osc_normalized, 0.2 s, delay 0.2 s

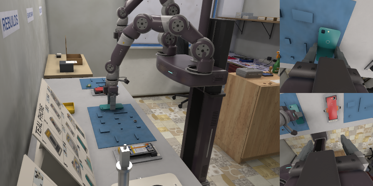R 345 -229 283, 0 0 -100, 0 -100 0, 94. L 444 -28 22, 0 0 -100, -1 -100 0, 59. Base. Camera 690 1092 534, -32 -88 -35, -94 32 6

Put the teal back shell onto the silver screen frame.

[0.000, 0.000, 0.000, 0.000, 0.000, 0.000, -1.00, 0.000, 0.083, 0.077, 0.000, 0.000, 0.000, -0.16, 0.000, 0.000, 0.000]
